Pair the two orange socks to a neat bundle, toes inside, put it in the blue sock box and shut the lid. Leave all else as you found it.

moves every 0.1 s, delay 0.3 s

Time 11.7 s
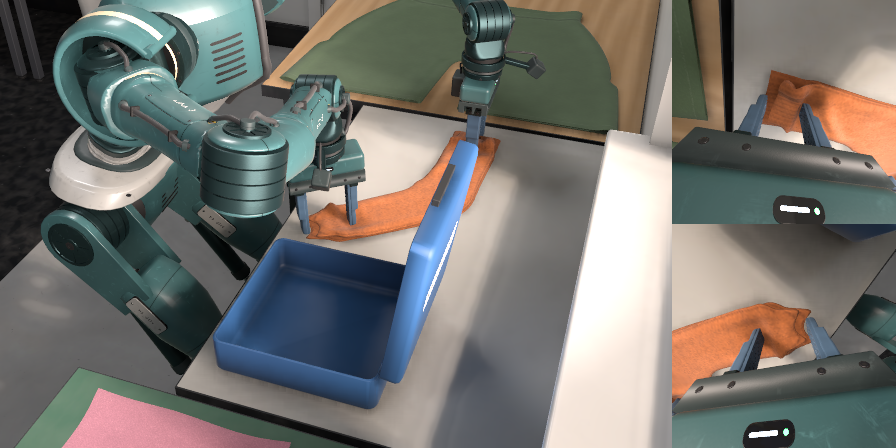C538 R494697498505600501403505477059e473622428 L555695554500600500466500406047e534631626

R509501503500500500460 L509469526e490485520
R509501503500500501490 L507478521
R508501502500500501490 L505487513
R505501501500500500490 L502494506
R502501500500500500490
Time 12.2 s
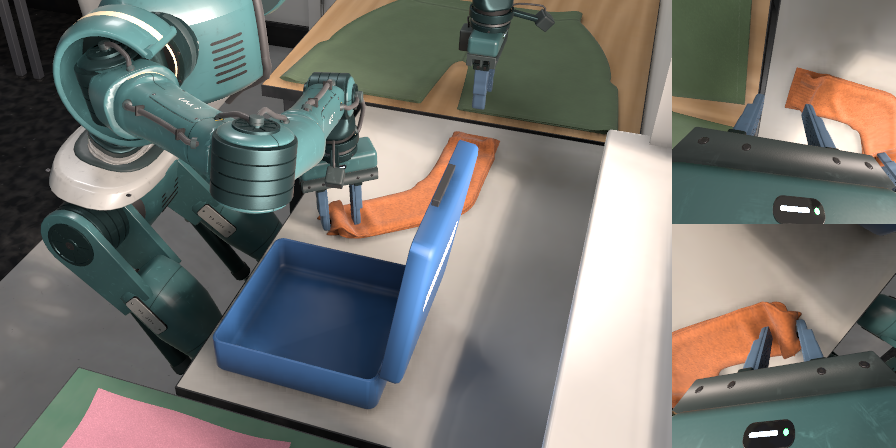C538 R499696499505600501403505477032e475622430 L559678564500600500466500406054e530624634

R501501500500500500490
R501501500500500500490
hold
R500501500500500500490
R499502500500500500490
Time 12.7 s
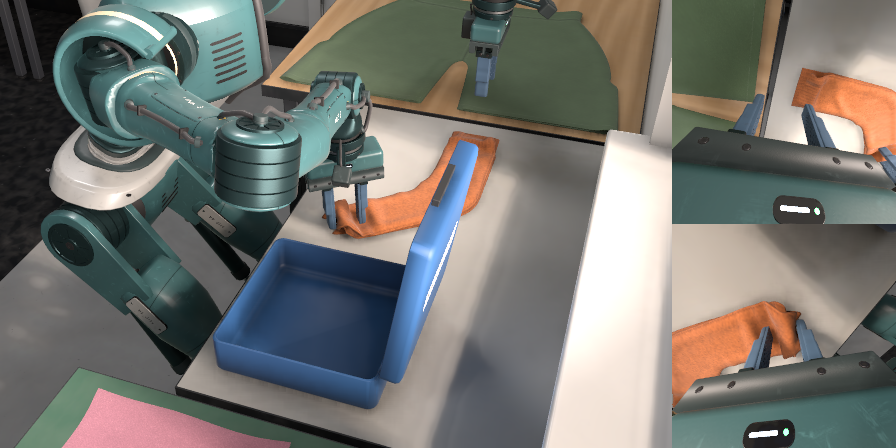C538 R500696500505600501403506477030e476622430 L560677566500600500466500406054e529623635

R499502500500500501490
R499501500500500501492
R500502500500500500493
R500502500
hold
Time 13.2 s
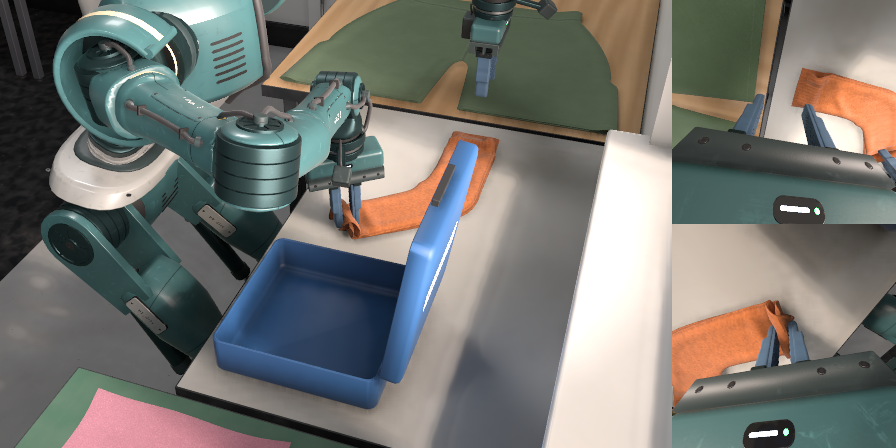C538 R500696500505600501403506477007e476622430 L560677566500600500466500406054e529623635

hold
R502497501500498501500 L502499504500500500503
R505490503500497502500 L503498509500500500504
R511479506499496502500 L506496516
R517469509499493503500 L508494523
R524463511499490503500 L509494526
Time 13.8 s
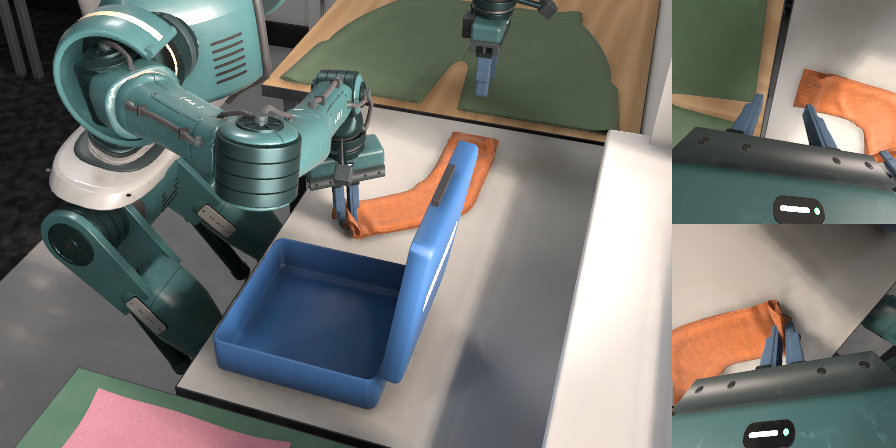C538 R502693501504600501403504475006e476621431 L560676568500600500466500406058e529623636

R529462514499488502500e514479520 L509494525
R535467516499486501500 L507495519
R539473518500484501500 L504497512500500500503
R539484519500483501500 L502499505
R538495520500482500500
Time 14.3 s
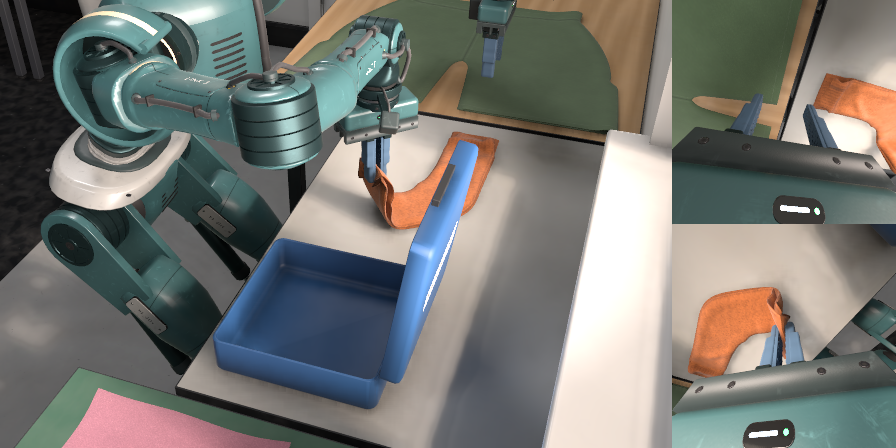C538 R515676507501600500410500457006e483612440 L565673580500600500466500406058e524623643

R537507521500482499500
R535517522500482499500
R530525523500485499500
R526529523500488499500e516515530
R521530521500491499500
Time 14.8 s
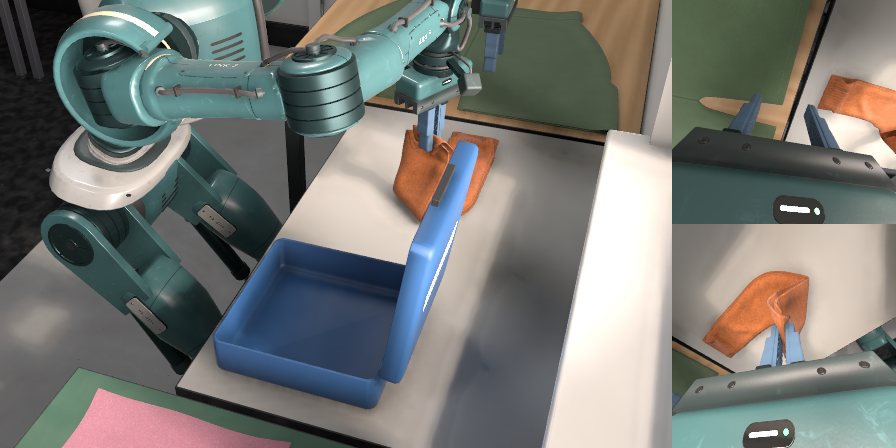C538 R535675517500600500428500430006e495615455 L565673581500600500466500406061e524623644

R517528519500494499500
R511522514500496500500
R507514509
hold
R501502501
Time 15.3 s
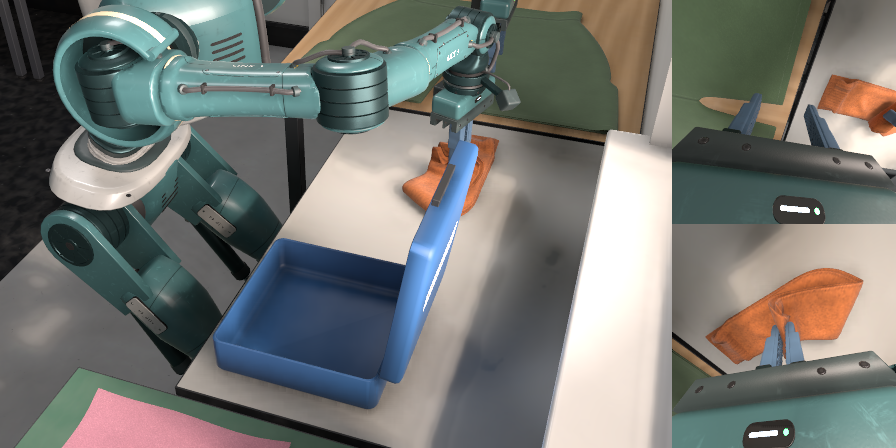C538 R546689528499600500440499420006e501624469 L565673581500600500466500406061e524624644

hold
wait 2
R500499499500499500512
R500498499
R499495500500501500525
R497485498500504500500 L498501495
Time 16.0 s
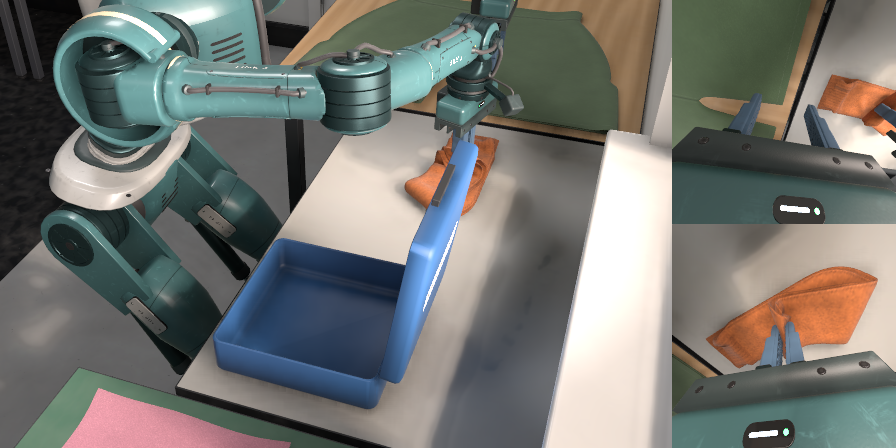C538 R547691529500600500440499420015e502625471 L565673581500600500466500406061e524624644

R494474494500507500522 L494501489500501500500
R487466485500512499500 L489502478e507496489
R479465476500516500515 L485503468500502500500e510496484
R473474466500518500500 L481503459500503500500e514497476
R469486459500518501511e475486455 L478504455e515498471
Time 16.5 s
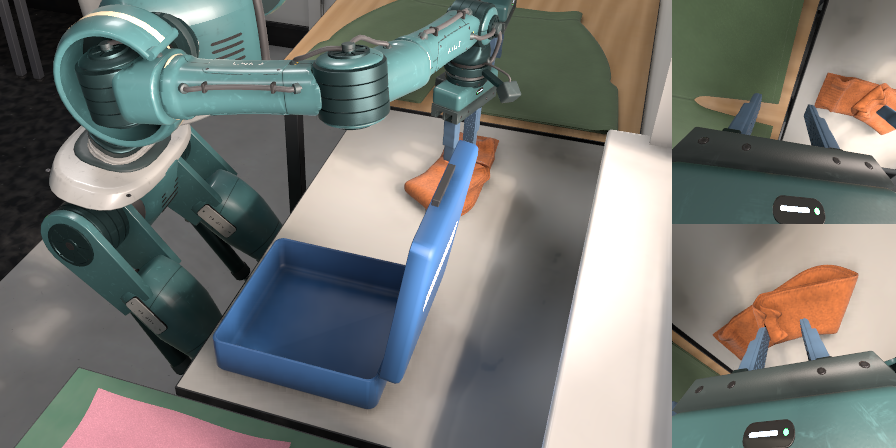C538 R544681526500600500432500427049e500619466 L563674576500600500466500406061e525623641

R467492455500518501500e470489454 L477504454500502500500e516498469
R466493455500518500511 L478504454500503500500e514497466
R466494456500518500500 L478504454500503500500
R466494455500518501511 L478504454500503500500
R466494455500518501500 L478504454
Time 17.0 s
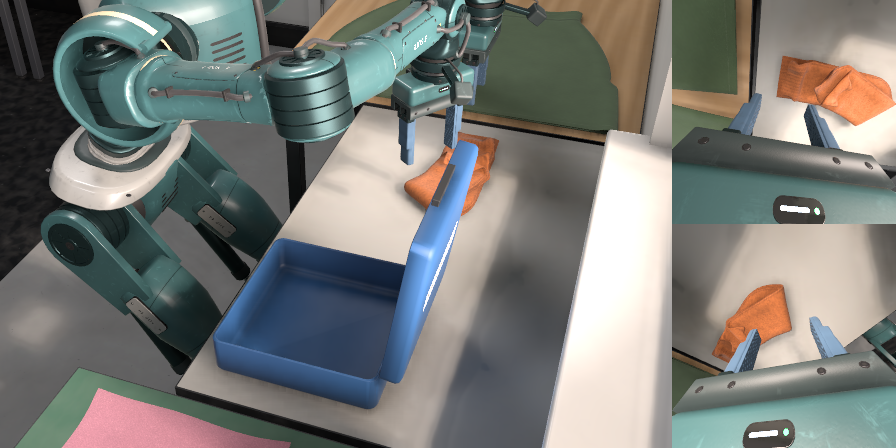C538 R527672505501600500412501453078e485612443 L551676552500600500461500408061e533621625

R466493456500517501511 L478504454500502500500
R467493456500517501500 L478504454500503500500
R467493456499518501509e448503473 L478504454500503500500e503498455
R469494459499517500500e449504478 L480504458499502500500
R472494463500514500503 L483503464499502500500
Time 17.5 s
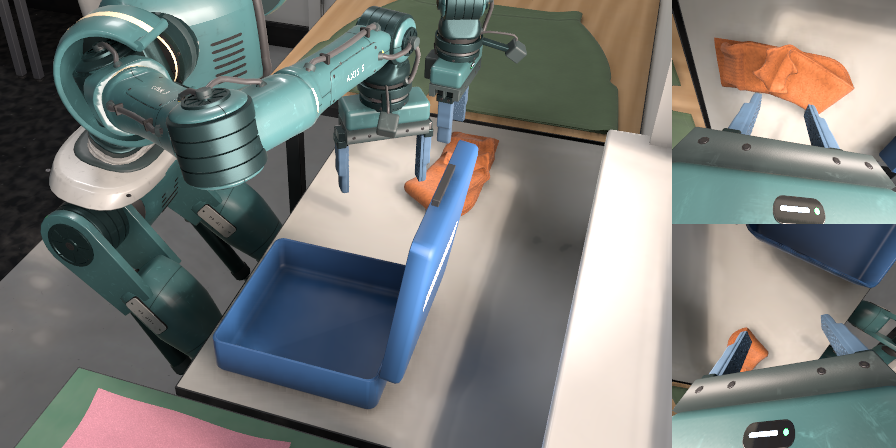C538 R509668481501600501401501484099e461613423 L539678527500600501457501410061e538622602

R480496473500510501500 L488503475500502500500
R488498484500507501500 L492501484
R495499493 L497501493
L499500498
hold
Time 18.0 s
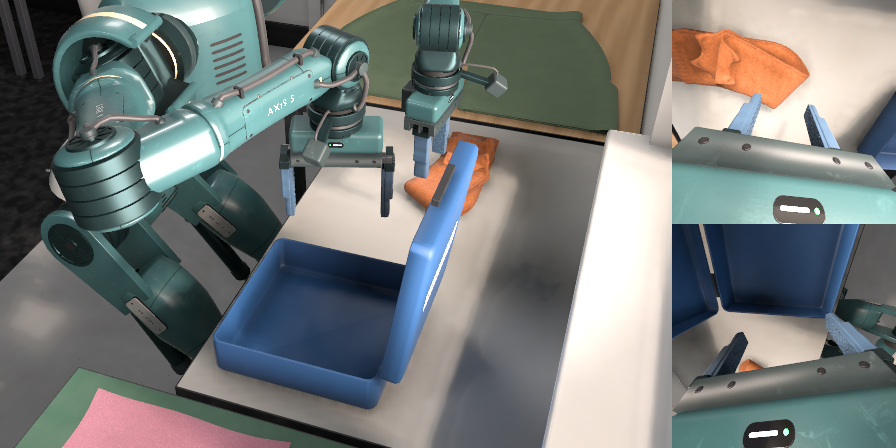C538 R496665464500600501400500508110e440616415 L530679510500600501454500411061e537622585

hold
L501504498
L502510495
L503519490
L504526487
L502531490
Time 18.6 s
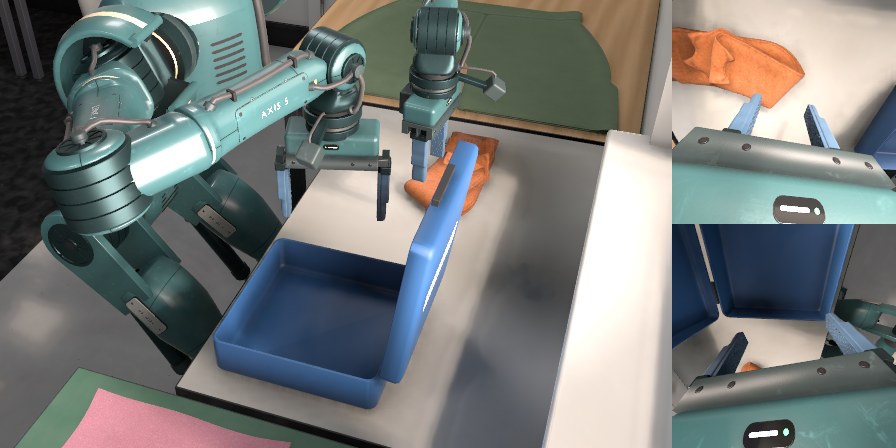C538 R495665464500600500400500508110e439616415 L530681509500600500454500411061e536623584

L501530495
L501523499e500510499
L501514500499500500477e500504500
L502507503
L503504506500500500465
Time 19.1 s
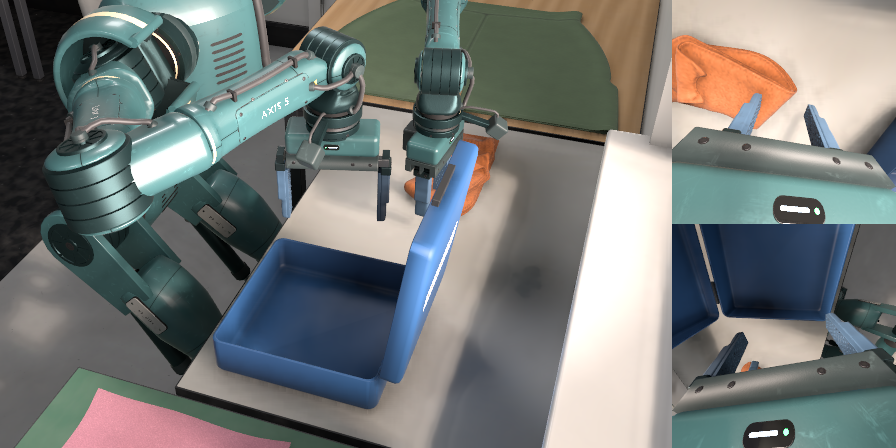C538 R495665464500600500400500508110e439616415 L531695505500600501453500411061e536631579

L504504508
L503504508500500500460
L503504507
L503504507499500501500
L503504508
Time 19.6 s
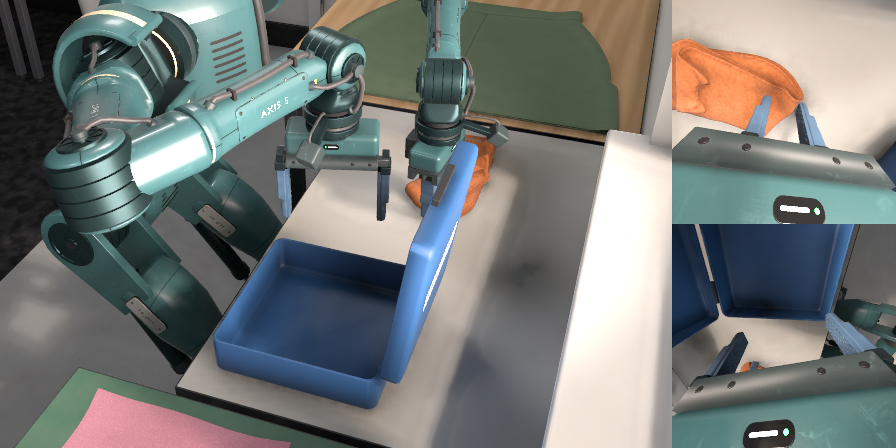C538 R495665464500600500400500508110e439616415 L533697508500600501454501411027e537630582

L503504509
L503504507
hold
hold
hold
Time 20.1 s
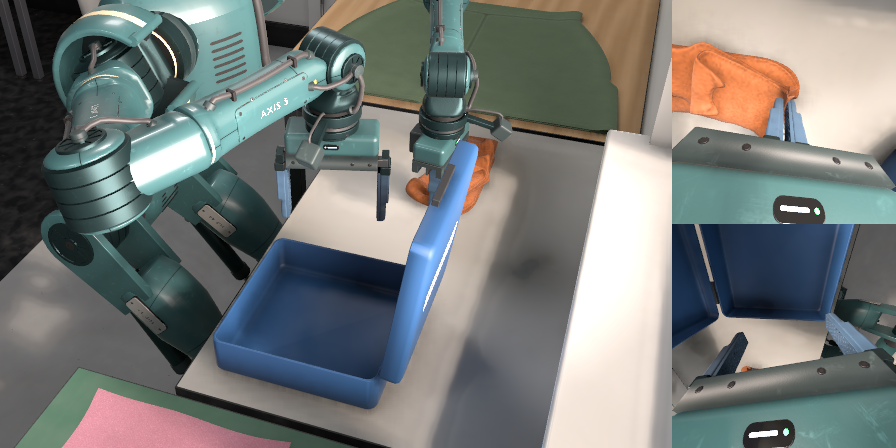C538 R495665464500600500400500508110e439616414 L535696511500600499454500411005e537631586

L501499503499500501500
L502492506498500502500
L504481509495500503500
L505470512491500505500
L508464517489500506500
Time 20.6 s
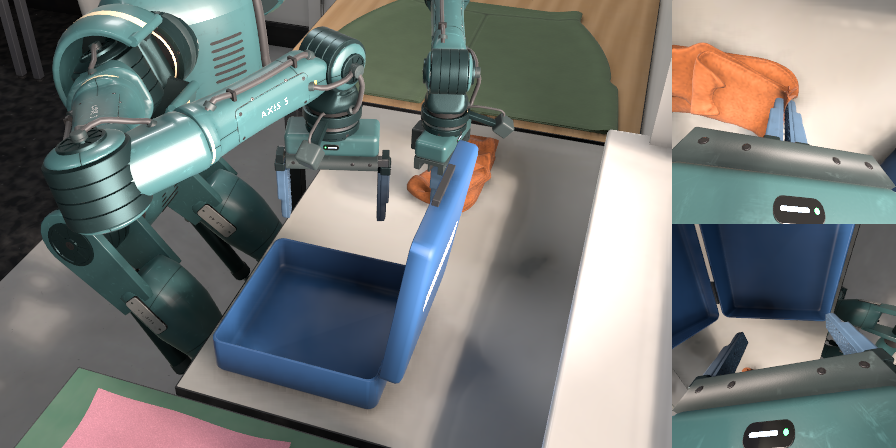C538 R495665464500600500400500508110e439616415 L535695512499600498454498411005e538630588

L511463521489500506500e499490542
L512466525489500506500
L514470528488501506500
L516475531488501507500
L517480532488500507500
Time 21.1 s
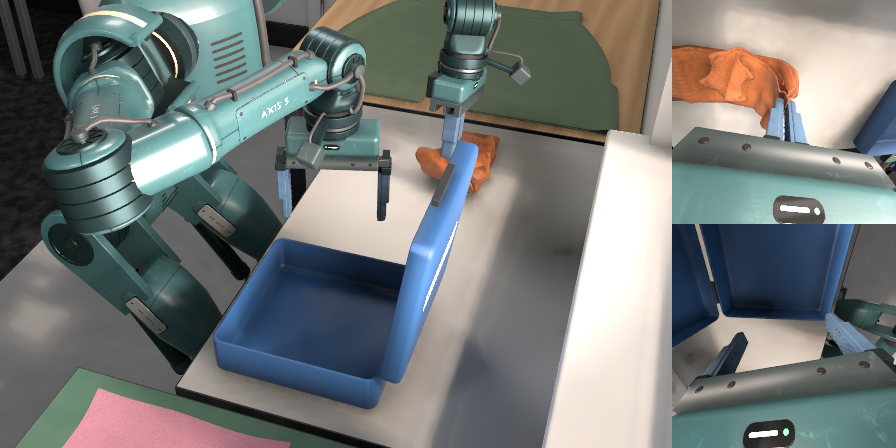C538 R495665464500600500400500508110e439616415 L540677522489597479455477414004e538626608

L517491533486500507500
L518503534485500508500
L517514533486500508500
L515520528487500507500e484519528
L513524523488500506500e487516520
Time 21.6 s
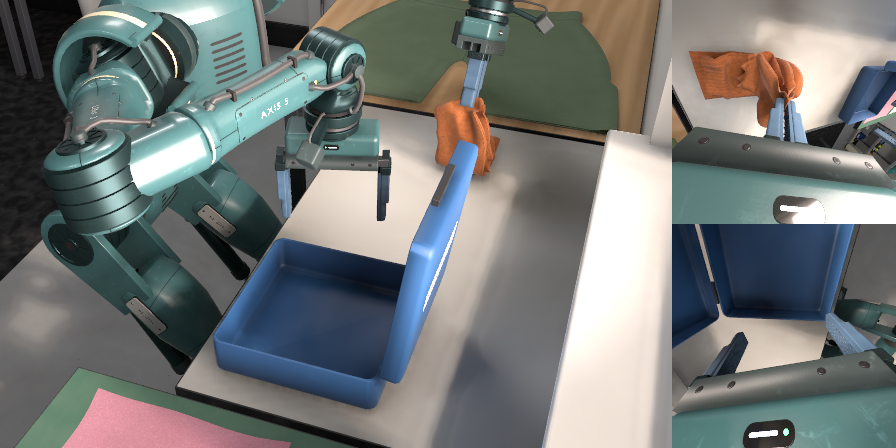C538 R495665464500600500400500508110e439616415 L550670540477587457459451423004e531633631

R500500500 L511525518489500505500
L508526514490500505500
L506525511491500504500
L505520508494499503500
L503513505496499502500
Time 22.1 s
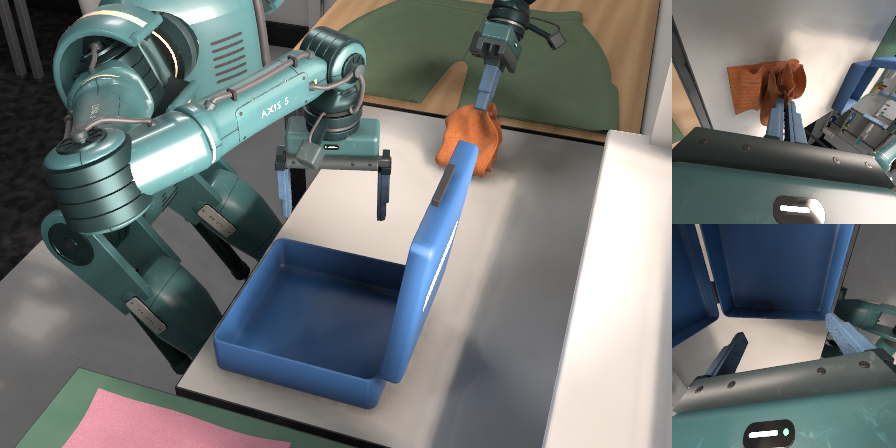C538 R495665464500600500400500508110e439616415 L556683552468573439466431436004e524642642

L501506503498500501500
hold
L500500500
hold
R501500501 L500500500500500500510
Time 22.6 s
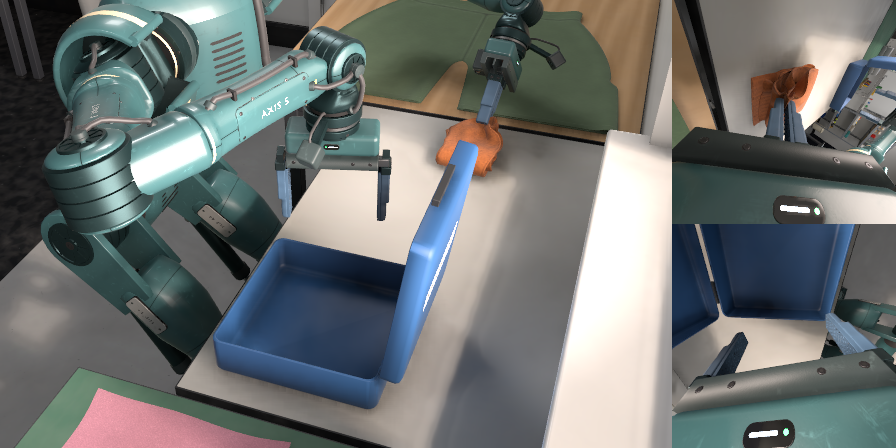C538 R495665464500600500400500508110e439616415 L558689555466567434469426441004e523646643

R503500505 L500500500500500501503
R507501510500501500500 L501500501500500501507
R514501519499502500500 L501500502
R521502528499503500500 L502499504500500499524
R526502536500504500500 L504494510502500498500
R529502539501504500500e545487523 L507489516506500497515
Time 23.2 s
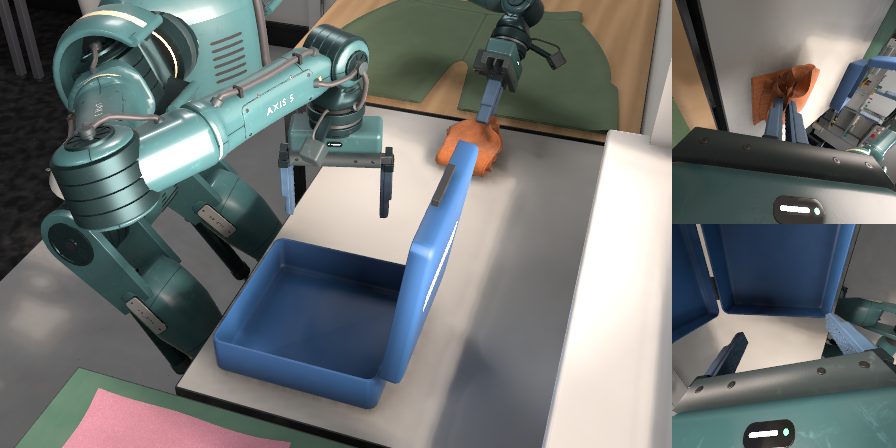C538 R498665467500600500400500509110e446614416 L558689555465567434469426440014e523646643

R530502541500504500500 L509482525511499495500
R530503541500504499500 L509479533514498493504
R530502541500504499500 L506480538515497492500
R530502541500504500500 L502484539516495493504e488479517
R530502542500504500500 L499487540516493494500
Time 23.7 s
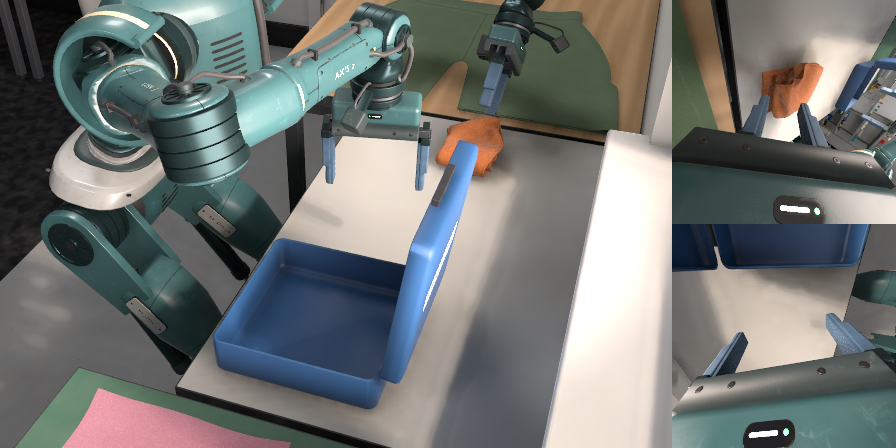C538 R513667487499600499401499516110e470608429 L561683564471576442465435432044e521640647

R530503541501504499500 L498488540516493494504
R531503541501504499500e528498540 L497488540516493494500
R531502541500504499500 L497487540516493494504
R530502541500503499500 L497487541516493495500
R530503541500503499500 L497487540516494496500
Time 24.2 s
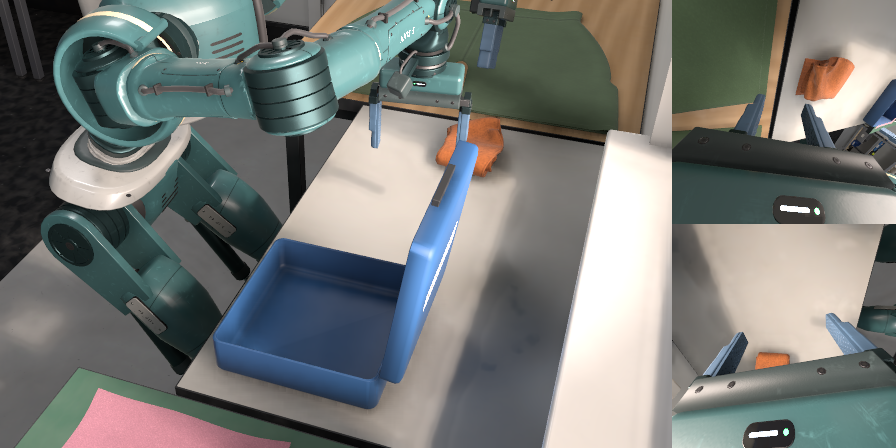C538 R529668509499600500403499524110e489608450 L562675585487593465467463413053e514632656

R530507540500504499500 L498488537515494497500
R528510540500504499500 L498490533513494497504
R524514536500503499500 L498492524509496498500
R520515531500502499500 L498495514506498499500
R515513521e503508528 L500498506
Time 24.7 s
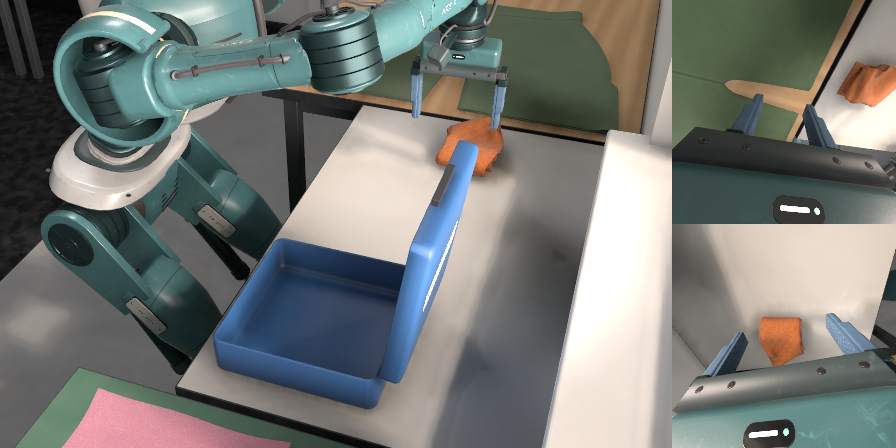C538 R546670532499600500405500531110e501612476 L561668606498600492477492403060e507629661

R509508512501501499500
R504503505 L500500500
hold
R501500500500500500500
hold
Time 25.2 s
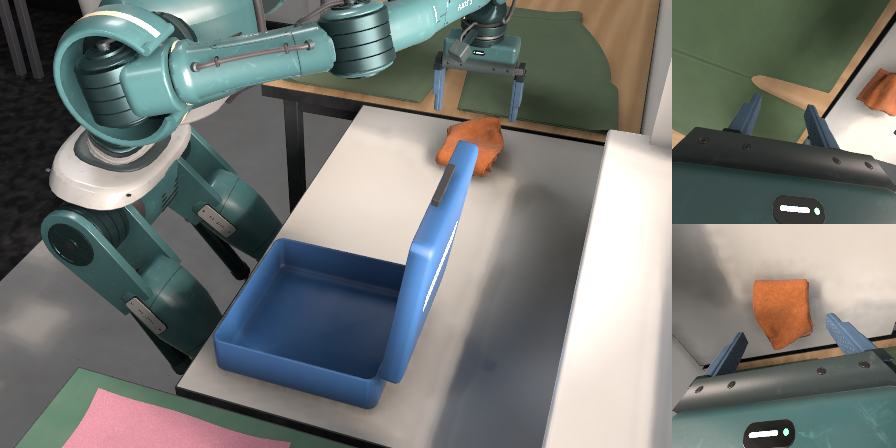C538 R553676544500600500406500534110e503616489 L560666612500600500480500402061e507628662

hold
R501506499
R501513499
R502523500
R501531500
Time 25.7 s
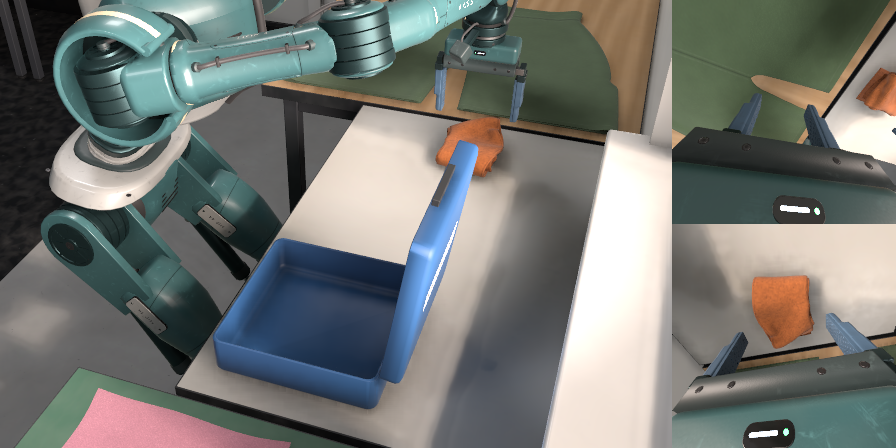C538 R554677544500600500406500534110e503617490 L560666612500600500480500402061e507628662

R501533500
R500531500
R500523500
R500516500
R501508500
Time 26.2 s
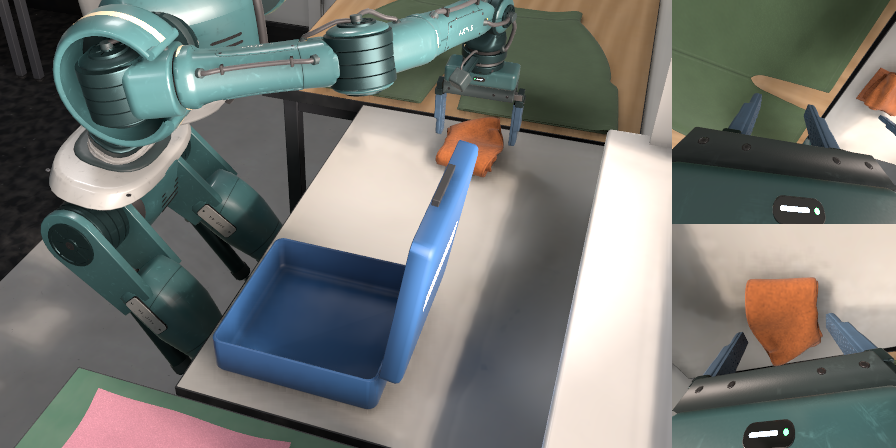C538 R554691544500600500406500534110e504626490 L560666612500600500480500402061e507628662

R500503500
hold
hold
hold
R500502500
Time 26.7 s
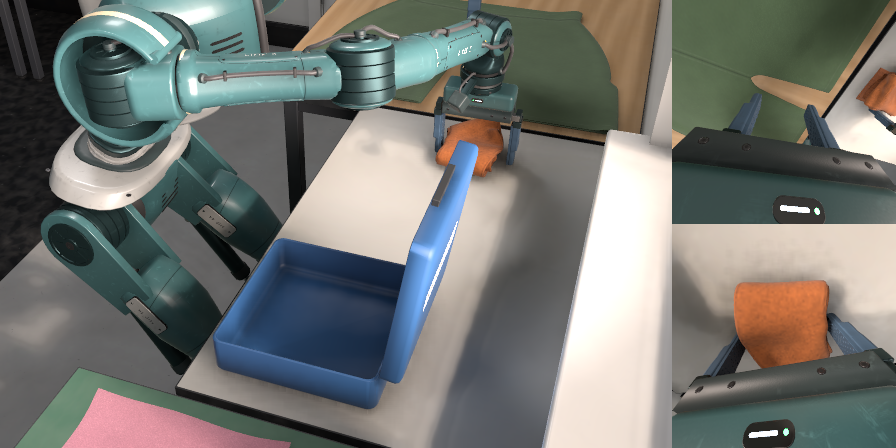C538 R554697544500600500406500534110e504628490 L560666612500600500480500402061e507628662

R500505500
hold
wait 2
R500503500500500500485
R500501500500500500460
R500501500499500500460
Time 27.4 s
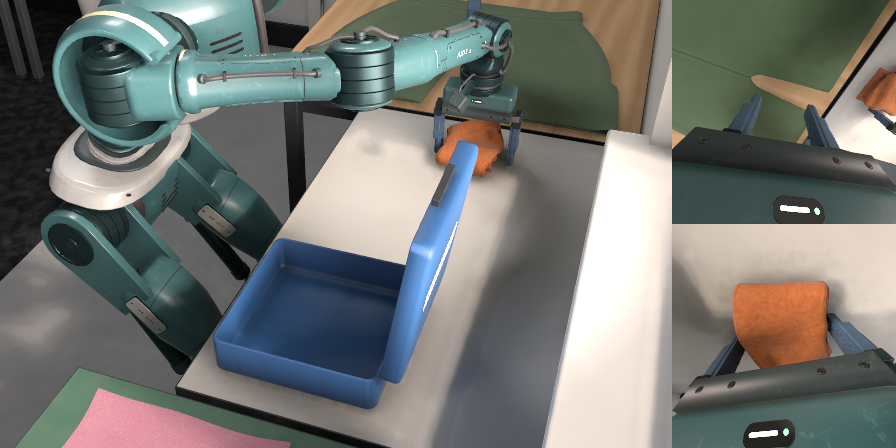C538 R554697544500600500406500534110e504628490 L560666612500600500480500402061e507628662

R500501500499500500460
R500501500500500500490
R500501500500500500490
R501501500500500500490e499495501
R501501500500500500490e500497502
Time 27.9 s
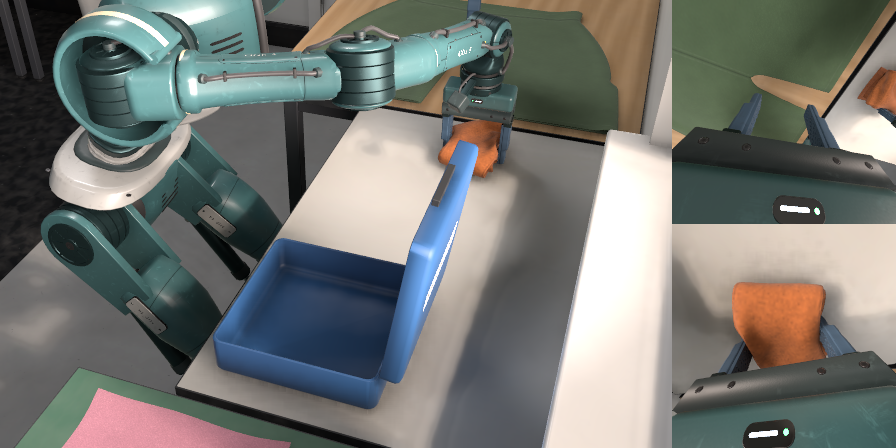C538 R554697544500600500406500534079e504628490 L560666612500600500480500402061e507628662

R499501501500500500490
R499501501500500500490
R500501500500500500490
R501501500500500500490
R501501500500500500490
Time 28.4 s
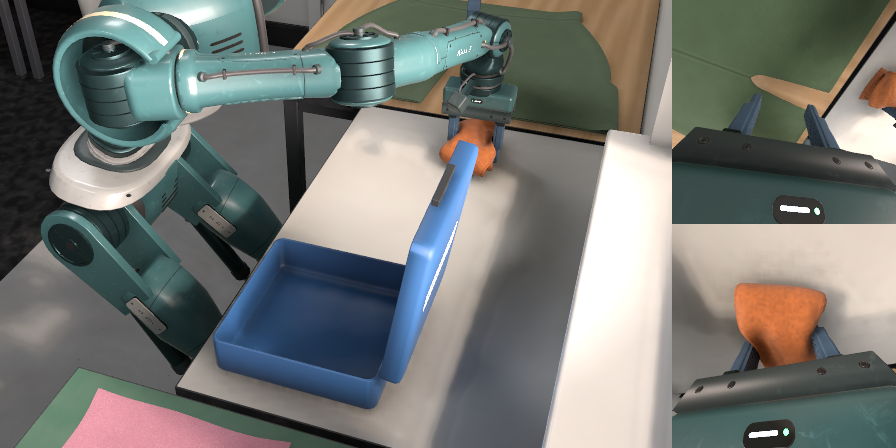C538 R554697544500600500406500534057e504628491 L560666612500600500480500402061e507629662

R500501500500500500490
R500501500500500500490
hold
R500501500500500500497
hold
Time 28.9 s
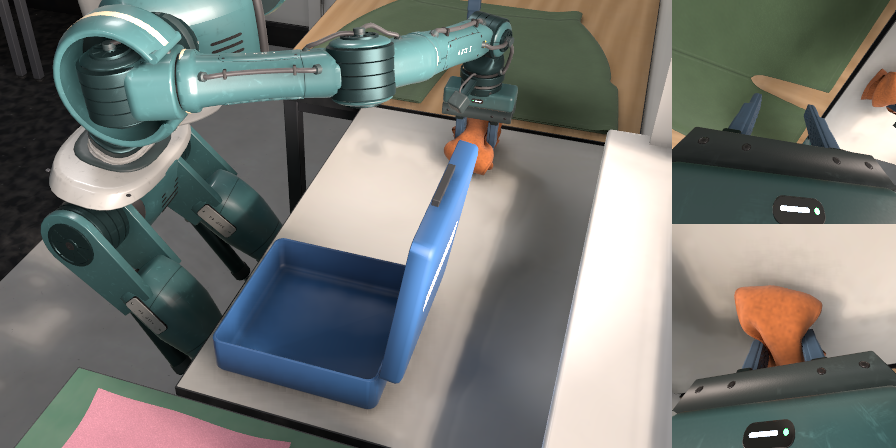C538 R554697544500600500406500534031e504628491 L560666612500600500480500402061e507629662

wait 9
R498495498
R497488495
R495476491
R492466486
R488460480500500500497
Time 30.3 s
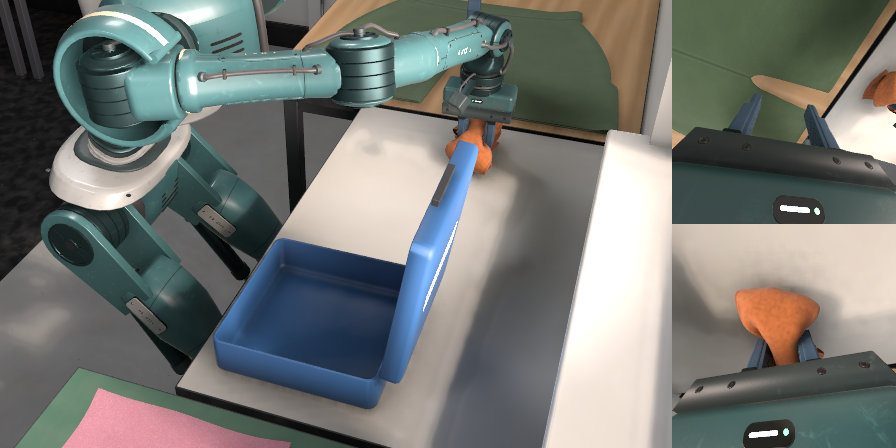C538 R554696544500600500406500534029e504626489 L560666612500600500480500402061e507629662

R483461474500500500496e492472467
R477471467e488474460
R473482461
R470491457
R469496456
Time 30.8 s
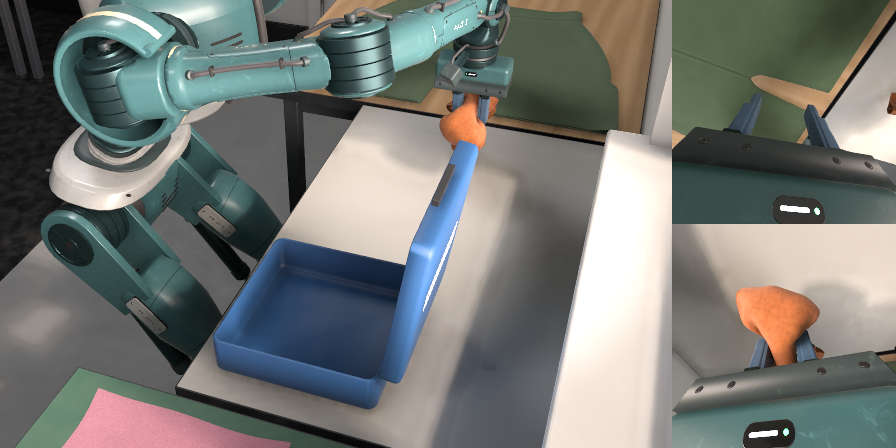C538 R547678534501600500406501534026e500613473 L560666612500600500480500402061e507628662

R469498456499500501500
R469499456e473496457
R469499456e469496458
R469499456e466498460
R469499456e463502461
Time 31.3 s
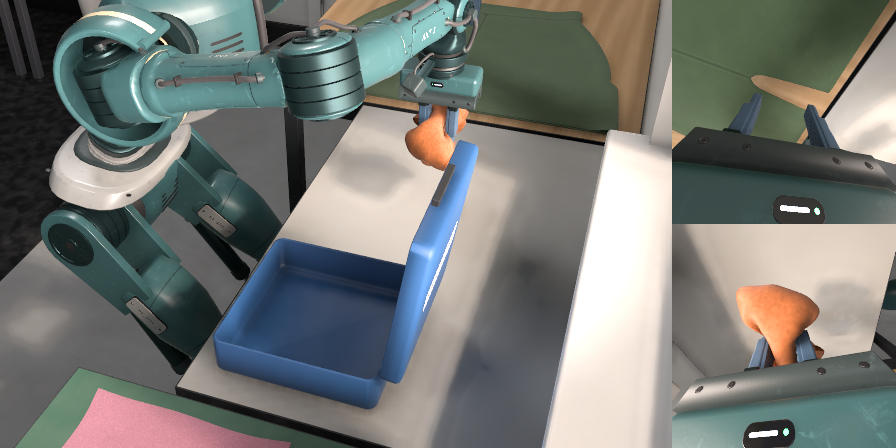C538 R531673511501600500406501534026e488609447 L560666612500600500480500402061e507628662

R469499456500500501500e459503463
R470499455e456506465
R473499455e454506469
R475499453
R476500453
